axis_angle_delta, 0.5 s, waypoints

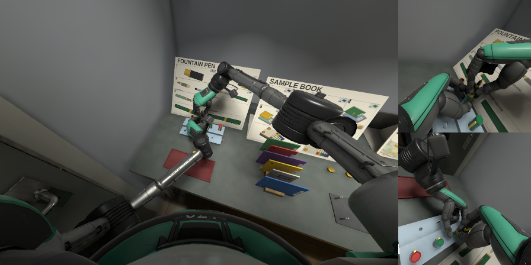R 560 -5 105, 3 1 -100, -35 94 0, 0, tips 15 39 124, 24 56 126, 6 51 125, -10 43 56, -22 42 51. L 554 0 60, 77 -39 -50, -46 -89 0, 14, tips 15 -32 124, 24 -61 125, 6 -61 125, -10 -40 66, -21 -39 60. Base. Head 1 50. Camera 98 1 573, 60 1 -80, 2 -100 0

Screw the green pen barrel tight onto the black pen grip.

right position: 0.1 -0.1 -0.1; rotation: 0.00 -0.03 -1.00 11.6; thumb: 0.3 1.4 -0.6; index: -0.3 -1.4 -0.5; middle: 0.1 0.0 0.0; ring: 0.0 0.0 0.0; little: 0.0 0.0 0.0
left position: 0.0 0.0 0.0; gripper: 0.0; thumb: 0.1 -0.9 -0.2; index: -0.1 0.5 -0.1; middle: 0.0 0.4 -0.1; ring: 0.0 0.0 -0.2; little: 0.0 0.0 -0.2
base: 0.0 0.0 0.0
head: -0.1 0.0
